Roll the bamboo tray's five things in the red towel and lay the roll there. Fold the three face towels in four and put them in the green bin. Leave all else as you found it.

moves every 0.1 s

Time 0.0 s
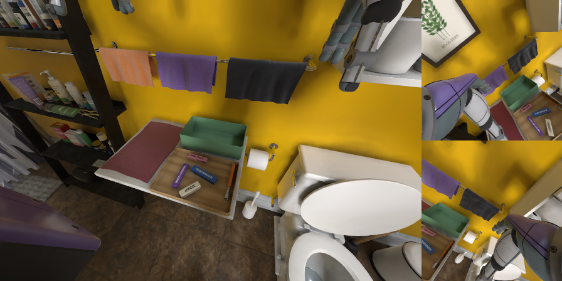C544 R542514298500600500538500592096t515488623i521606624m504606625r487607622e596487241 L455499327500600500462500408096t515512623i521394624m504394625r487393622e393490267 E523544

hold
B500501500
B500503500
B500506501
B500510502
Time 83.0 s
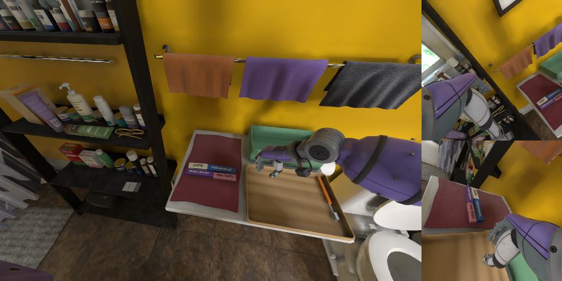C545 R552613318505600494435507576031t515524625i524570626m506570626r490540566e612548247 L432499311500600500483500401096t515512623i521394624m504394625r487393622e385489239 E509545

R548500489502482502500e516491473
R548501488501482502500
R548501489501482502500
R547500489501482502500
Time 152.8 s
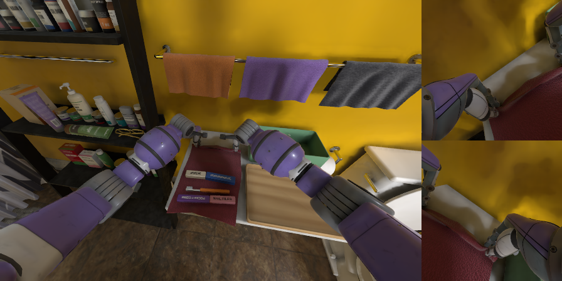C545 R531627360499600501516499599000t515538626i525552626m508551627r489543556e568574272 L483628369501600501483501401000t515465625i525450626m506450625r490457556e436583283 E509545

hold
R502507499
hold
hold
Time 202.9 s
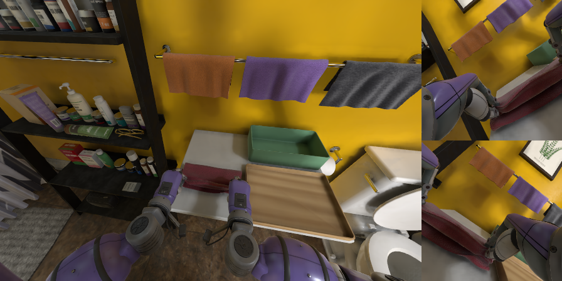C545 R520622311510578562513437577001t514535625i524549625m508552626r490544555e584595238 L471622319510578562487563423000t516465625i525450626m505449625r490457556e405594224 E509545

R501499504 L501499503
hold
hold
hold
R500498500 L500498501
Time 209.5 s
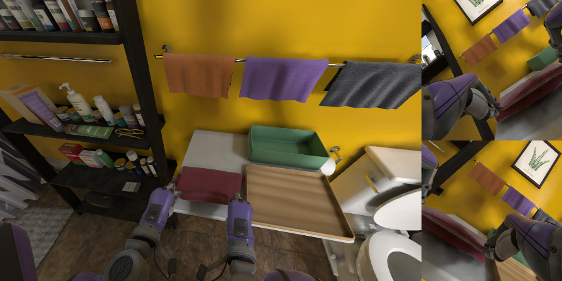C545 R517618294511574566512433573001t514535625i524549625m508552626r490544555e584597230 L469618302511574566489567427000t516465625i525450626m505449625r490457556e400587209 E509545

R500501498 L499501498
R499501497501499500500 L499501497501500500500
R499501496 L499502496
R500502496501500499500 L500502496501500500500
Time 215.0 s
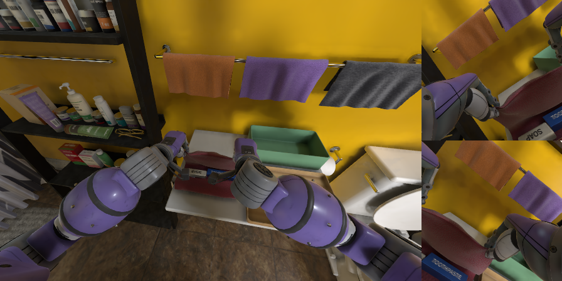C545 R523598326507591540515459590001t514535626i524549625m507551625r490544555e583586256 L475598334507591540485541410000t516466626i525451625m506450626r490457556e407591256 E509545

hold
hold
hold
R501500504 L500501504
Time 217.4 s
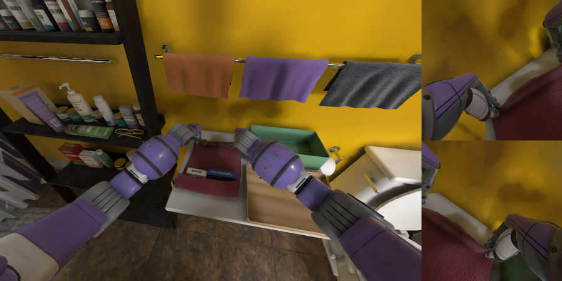C545 R532625365504597524516476596000t514534626i524549625m506551625r490544555e569579267 L484625373504597523483524404000t515466626i525451625m506450625r490457556e434588277 E509545

R500505500 L500505500
hold
R500501500
hold
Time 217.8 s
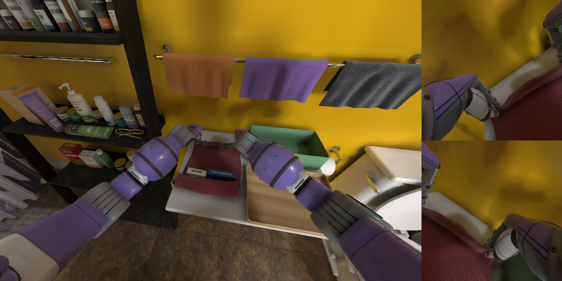C545 R532626365504597524516476596000t514534626i524549625m506551625r490544555e569580266 L484626373504597524484524404000t515466626i525451625m506450625r490457556e434588277 E509545

hold
Rt503523492i497491496 Lm499508496
R500499500t502508498i501505501m500506501r500499503 Lt500492498i500495502m500494501r500501502
R500498500499500500500t501479502i505533504m501532504r500499505 L500499500499500500500t499521502i503471504m501467503r500501505
R500497501t501460499i503547502m500544501r500497508 L500498500t500539499i500452501m500455501r500502509
R500497501499500500500t501458498i500547498m500542498r500499506 L500497501499500500500t500542497i499458499m500457498r500502508
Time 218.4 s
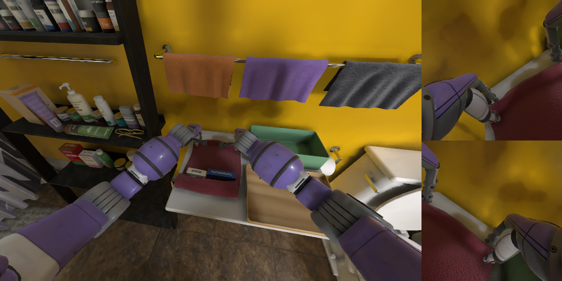C545 R533625365504597523516476596045t515517628i527574630m507580629r490542561e569579267 L484626373504597523484524404044t515483628i527427629m507421629r490459561e434588277 E509545

R500497500498500500500i498527496r500499505 L500496501498500500500t500526496i498471496r500501505
R500497500i497514497r500499503 Li498484496m500489498
R500497500499500501500t500497499 L501497500499500500500
R499499500499500501500 L501499499499500500500
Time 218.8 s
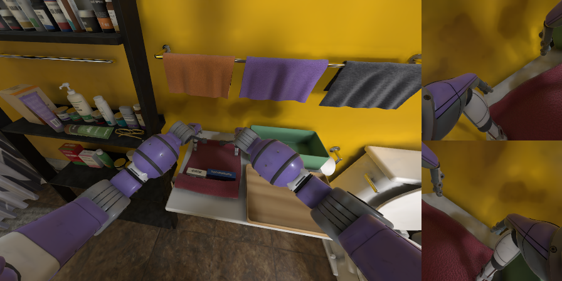C545 R531625369503598521516478596096t515491624i524600626m507603625r490540566e568579272 L482625377503598521484522404095t515509624i524402627m507397625r490460566e433588281 E509545

R500499500i500503499 L501498500
hold
L500500500
hold
hold
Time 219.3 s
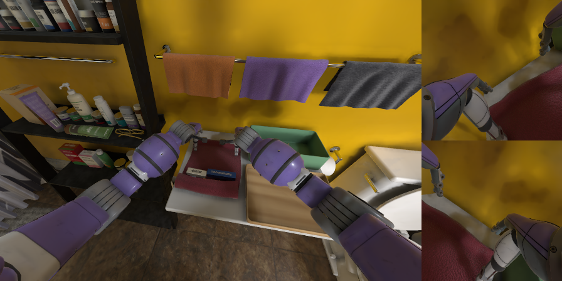C545 R532624365503598521516479596096t515491624i523601626m507603625r490540566e569579267 L484624373504598521484521404095t515509624i523401626m507397625r490460566e434587278 E509545

R500498500 L500498499499500500500
R499495499499500501500 L500496499
R498491498 L500491498499500499500
R498488496498499502500 L500488496498501498500
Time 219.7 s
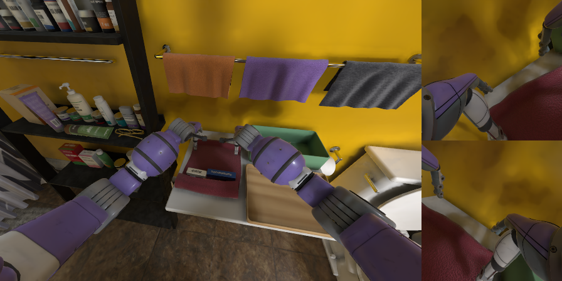C545 R530622368502598520516480597096t515491624i523601626m507603625r490540566e569579272 L483622376504598519484520403095t515509624i523401626m507397625r490460566e433587282 E509545

R497486493498499503500 L499485493497501498500e491495503
R496484491498500504500 L499484490496501497500
R493486486497500504500 L500485485496500497500
R490489481497499505500 L500489479496500496500
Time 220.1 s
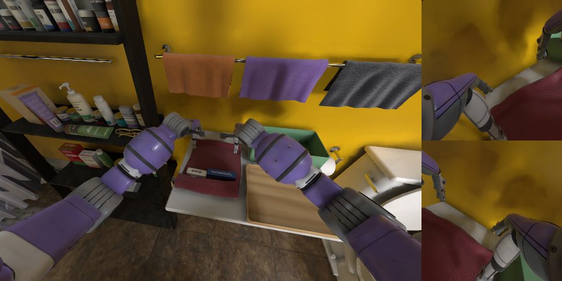C545 R528616363496599516516485598096t515491624i523601626m507603625r490540566e572578271 L483616370509599514484515402095t515509624i523401626m507397625r490460566e429586282 E509545

R488492475497499505500 L501492473496501496500
R488495471498499505500e511506489 L501495470496501496500
R486496469498499505500 L500495467496501495500
R486496469497500506500 L500496466496501495500
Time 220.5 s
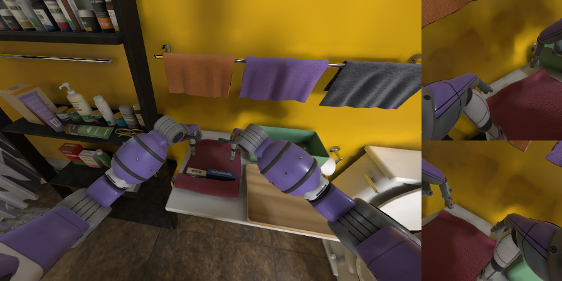C545 R522613351488598514516488598096t515491624i523601626m507603625r490540566e576581266 L483613357516598509484511402095t515509624i523401626m507397625r490460566e423588276 E509545

R486497470497500506500 L500497467496500496500
R486498470498499505500 L500498468496500496500
R487500470498499504500 L500500469497501497500
R489502472498500503500e504506490 L500502471497501498500
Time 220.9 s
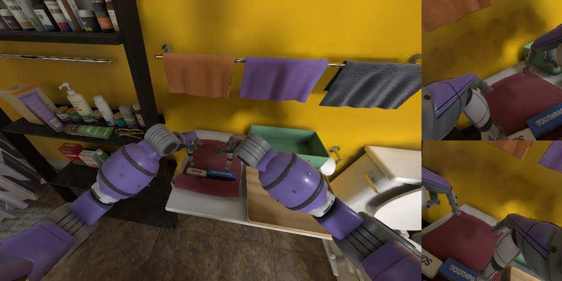C545 R516613338481598511516492598096t515491624i523601626m507603625r490540566e578585261 L483613343520598505484508402095t515509624i523401626m507397625r490460566e418591268 E509545

R491505475 L500505473
R492507477498500501500 L500507475498500499500e490502486
R492509476 L499508475
R493508478 L499508477499500500500
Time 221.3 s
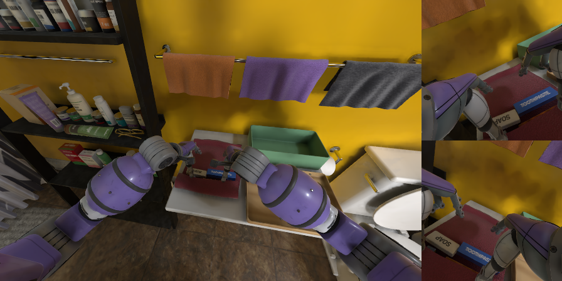C545 R513616328480598509516494599096t515491624i523601626m507603625r490540566e579588256 L483616332522598503484506401095t515509624i523401626m507397625r490460566e413592262 E509545

R493508480499500500500 L499508479
R495506484 L499506484498500500500
R496504489 L499505489
R498503493 L500503493
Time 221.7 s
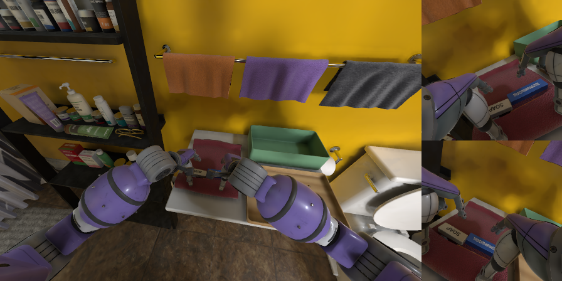C545 R511618322480598508516495599096t515491624i523601626m507603625r490540566e578591253 L483618326522598501484504401095t515509624i523401626m507397625r490460566e411593257 E509545

R499502497 L501502496
hold
L500500500
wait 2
R500501500 L500501500
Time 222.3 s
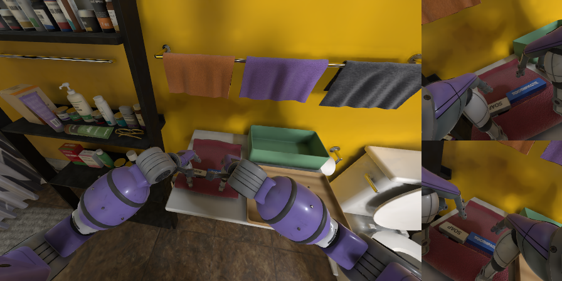C545 R511618321480598508516495599096t515491624i523601626m507603625r490540566e578591252 L483618326522598501484504401095t515509624i523401626m507397625r490460566e411594256 E509545

R500503500 L500503501
R500506501 L500505501
R500508501 L501507502
R500510501 L501510502
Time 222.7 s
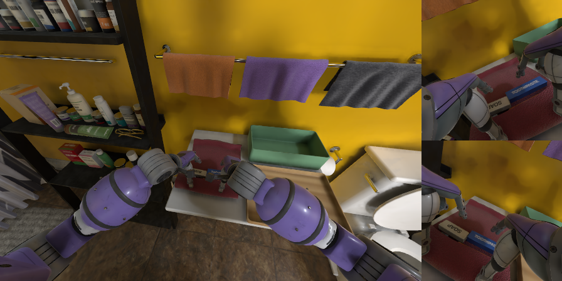C545 R511620321480598508516495599096t515491624i523601626m507603625r490540566e578592252 L483620326522598501484504401095t515509624i523401626m507397625r490460566e411594256 E509545

R501511502 L500512503
R500511502 L500512502
R500511501 L500510502
R500510500e501499500 L500509500
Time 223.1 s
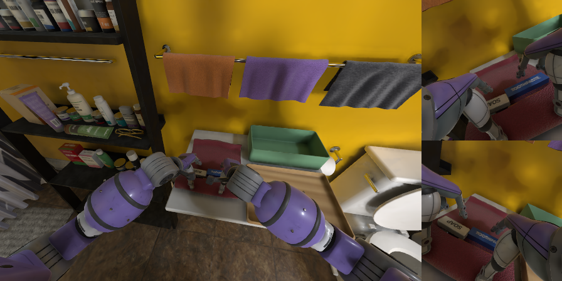C545 R511626322480598508516495599096t515491624i523601626m507603625r490540566e578593250 L483625327522598501484504401095t515509624i523401626m507397625r490460566e412595254 E509545

R500508500e502499500 L500509500
R501507500 L500507500
R500506500 L500506500
R500504500 L500504500
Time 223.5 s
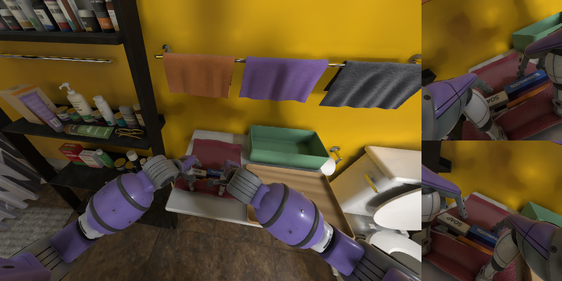C545 R512628318480598508517495598096t516491624i523601626m507603625r490540566e578592246 L484628323522598500483504401096t515510623i523401626m507397625r490460566e413595250 E509545

hold
R500502500 L500501500
Rt499500500
R500501500
Lt500498501
Rt499505501i500501500m500497500 Lt500493502i500497499m500503500
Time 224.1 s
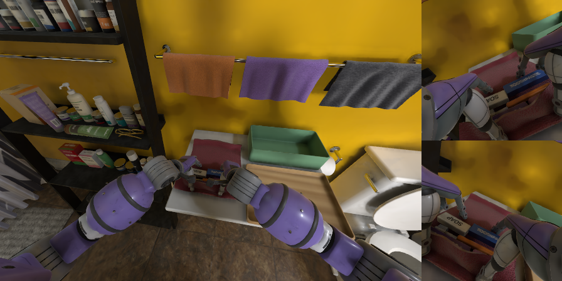C545 R512628318480598508517495598096t516490624i523601626m507603625r490540566e578592245 L484628323522598500483504401096t515510623i523401626m507397625r490460566e413595250 E509545

Rt499511501i500495500m500491500 Lt500488501i500503499m500508500
Rt499514500i500491499m500488500 Lt500487501i501507499m500512500
Rt499511500i500491499m500488500 Lt499490500m500512500
Rt499504500i500491499m500495500 Lt499492499i500508499m500505500
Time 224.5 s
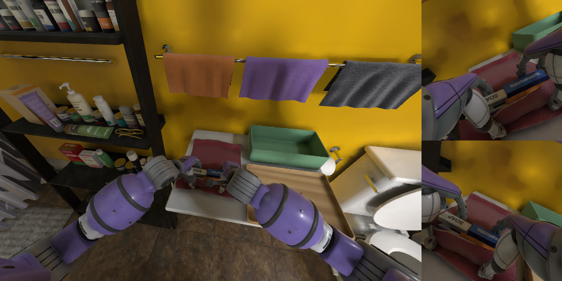C545 R512628318480598508517495598077t515501624i523593626m507593625r490540566e578592245 L484628323522598500483504401077t516500625i524407626m507407625r490460566e413595250 E509545

Rt500505500i500495500m500495500 Lt499497500i500504500m500505500
Rt500505500i500499500m500499500 Lt499496500i500504500m500501500
Rt500508500i500499500m500498500r500500498 Lt500495500i500502500m500503500r500500499
Rt500508500i500498500m500498500r500500497 Lt500493500i500502500m500504500r500500497
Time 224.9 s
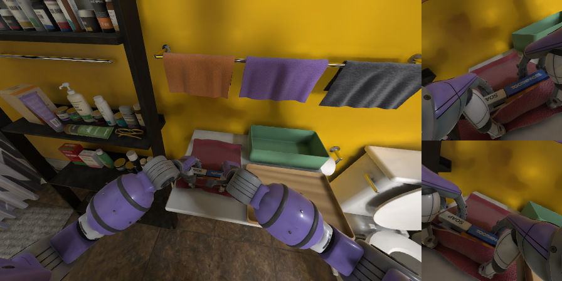C545 R512628318480598508517495598069t516505624i523589625m506588625r490540566e578592245 L484628323522598501483504401070t515497624i524412625m507411625r490460566e413595250 E509545

Rm500497500r500500497 Lt500493500
Rt500507500i500497500r500500497 Lt500493500i500503500r500500497
Rm500497500r500500497 Lr500500497
R500500500t499507500
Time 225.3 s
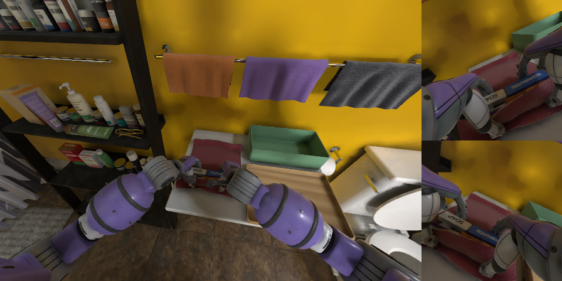C545 R512628318480598508517495598067t516506624i524588625m507588625r490540561e578592245 L484628323522598501483504401069t516496624i524412625m507411625r490460562e413595250 E509545

Rt499501500i500498500m500498500r500500505 Lt500493500r500499498
Lr500499498
R500501499t499502500 L500500499
R500501498t499503500i500497501m500497500 Lm500504499
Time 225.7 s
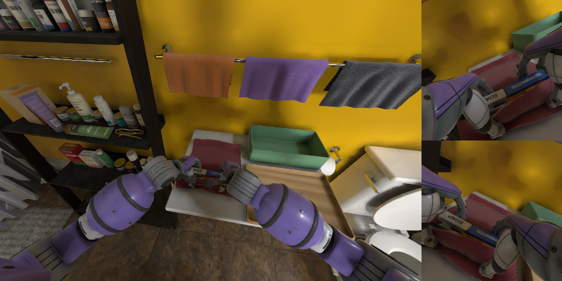C545 R511629322480598508516495599068t516505624i524588625m507588625r490540566e578593250 L483629327522598501484504401069t516496624i524412625m507411625r490459559e412596253 E509545

R500500497 L500500498t500492500
R499500497t499504500 L499500497
R499501497i500497500 L499500497i499503500m500504500
R499501496i500497500m499497500 L499500497
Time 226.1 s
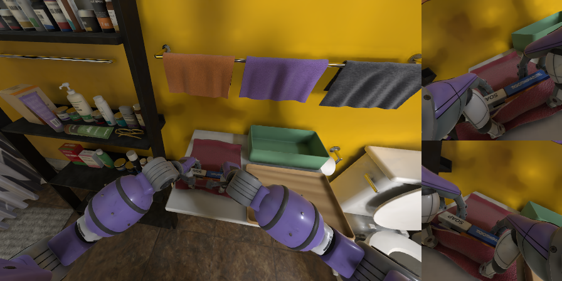C545 R510629321480598508516495599067t515506624i524587626m507587626r490540566e578593249 L483629326522598501484504401069t516496624i524412625m507411625r490459559e412596252 E509545

R500501496t499505500 L500500497
R500500497i500496499m500496499 L500500497
R500500497t498505500 L500500497
R499500497 L499500497
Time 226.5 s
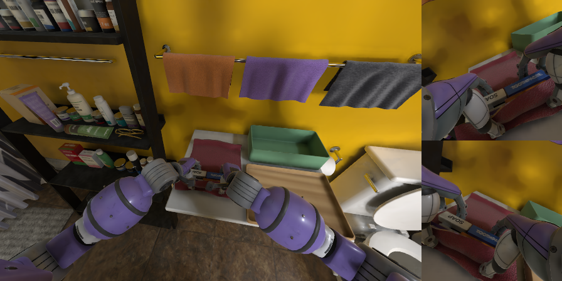C545 R510629319480598508516495599066t515506624i524587625m506587625r490540566e578594248 L483629324522598501484504401069t516496624i523412625m507411625r490459559e412596251 E509545

R499500497t498506500i500496500 L499500497
R499500497m500496500 L499500497i500504500
R500500497i500496501 L499500497
R500501498t498507501
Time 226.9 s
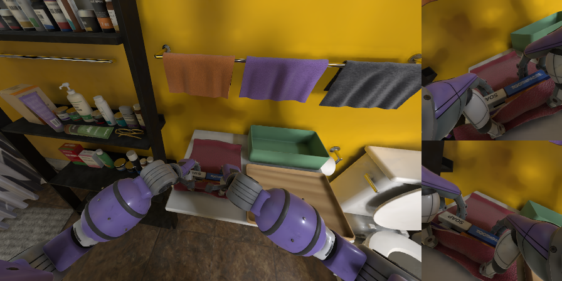C545 R510629318480598508516495599066t515506624i524587625m506587625r490540566e578594248 L482629323522598501484504401069t516496624i524412625m507411625r490459559e411596250 E509545

R500501498 L500500499
Ri500495500 L500500499
hold
Rt499507500m500495500
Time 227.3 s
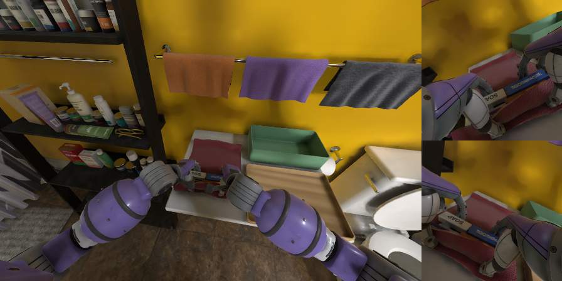C545 R510629318480598508516495599066t515506625i524587626m506587625r490540566e578594247 L482629323522598501484504401069t516496624i524412625m507411625r490459559e411596250 E509545

Rt499507499
Rt499508499
hold
Ri500494500m499495499
hold
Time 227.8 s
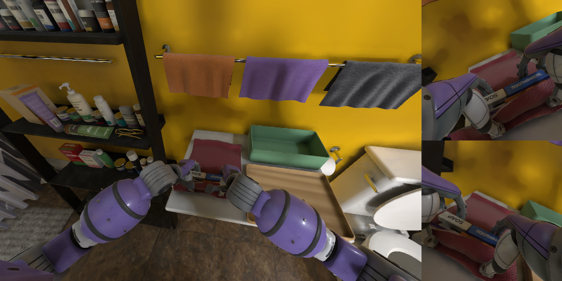C545 R510629318480598508516495599066t515506624i524587625m506587625r490540566e578594247 L482629323522598501484504401069t516496624i524412625m507411625r490459559e411596250 E509545

Rt498505500i500498500m499498499
R500500500t498499501i500504501m500504500 Lt499495500i500501500m500502500r500500502
Rt498498501i500505501m500505500 Lt499501500i500497500m500498500r500501505
R500500501t499497501i499505500m500505500 Lt499504500i500494500m500495500r500501506
Rt499496500m500504500 Lt499505500m500495500r500501505
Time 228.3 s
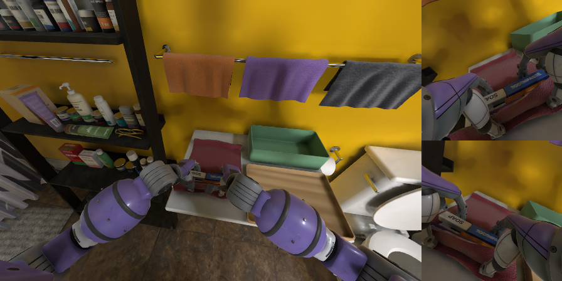C545 R511628314480598508517495598072t514505625i524592626m506592625r490540566e579593243 L483628319522598501483504401073t515497624i524409625m507409625r490460563e411595247 E509545

Rt499495499i500502499
Rt499494499
Rt499494499
hold
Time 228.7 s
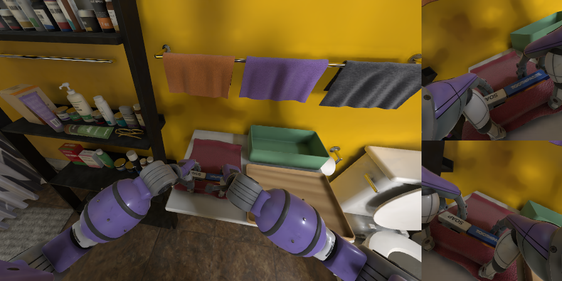C545 R510629318480598508516495599078t514501625i524594625m506594625r490540566e578594248 L482629323522598501484504401080t515501624i524406625m507406625r490460566e411596250 E509545

R500500501t500495499 L500500501
L500499502
R500499502
R500499503 L500499502
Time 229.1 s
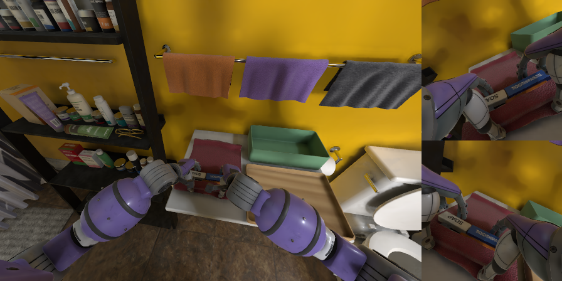C545 R510629318480598508516495599082t514497624i524594625m506594625r490540566e578594248 L482628323522598501484504401080t515501624i524406625m507406625r490460566e411595251 E509545

Rt501500500
R500499502
Rt501501501
Rt501502501
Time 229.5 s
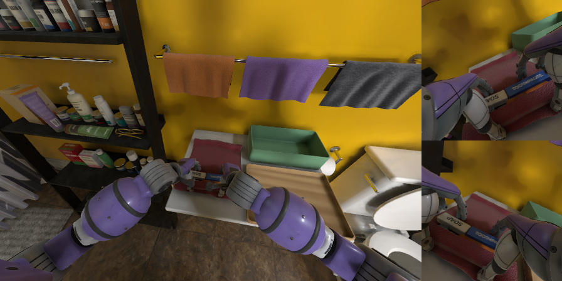C545 R510628319480598508516495599083t515497624i524594625m506594625r490540566e578594248 L482628324522598501484504401080t515501624i524406625m507406625r490460566e411595251 E509545

hold
Rt500503500
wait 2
R501499500 L500499500
R501498500 L501498500
R500496501 L501496501501500500500
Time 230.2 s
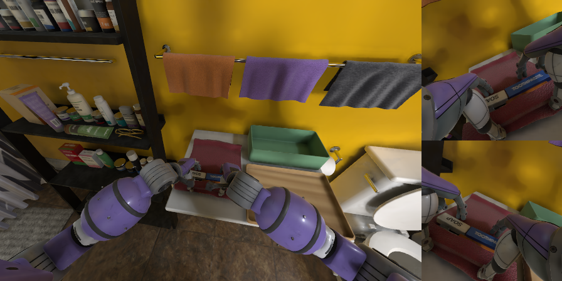C545 R510628319480598508516495599080t515499624i524594625m506594625r490540566e578594248 L483628324522598501484504401080t515501624i524406625m507406625r490460566e411595251 E509545

R500494501501500500500 L500494501502500500500
R500493502502500499500 L500493503502500500500
R501492504502500499500 L500492504502500500500
R502491506502500500500 L500491507502500500500
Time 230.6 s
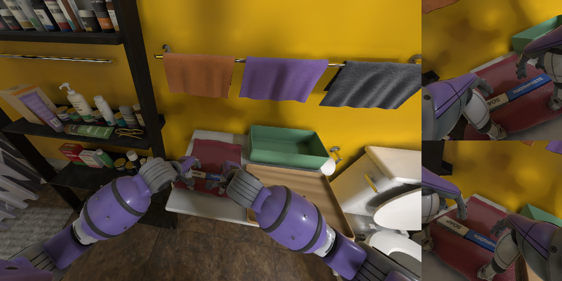C545 R511624316481598510517493598080t515499624i524594625m506594625r490540566e579592245 L484624321522598503483507402080t515502624i524406625m507406625r490460566e412595248 E509545

R503491509502500500500 L500490509502500500500
R504491512502500499500 L500490513502500500500
R505489514 L500490515502500500500
R507488517501500499500e503490513 L500488518501500501500
